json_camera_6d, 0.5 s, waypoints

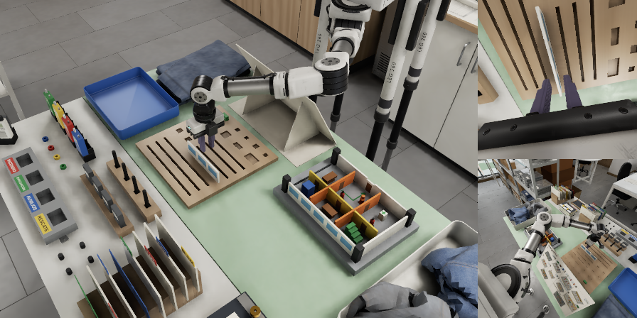R -103 -44 1458, 0 70 72, 80 -43 41, 23. Base. Camera 1138, 0 -70 -71
{"arm": {"position": [-0.103, -0.044, 1.458], "rotation": [-0.594, -0.575, 0.563, 0.805, -0.427, 0.412], "gripper": 0.023}, "base": [0.000, 0.000, 0.000]}

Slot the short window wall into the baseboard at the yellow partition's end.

{"arm": {"position": [-0.120, -0.031, 1.486], "rotation": [-0.569, -0.577, 0.586, 0.822, -0.409, 0.396], "gripper": 0.023}, "base": [0.000, 0.000, 0.000]}
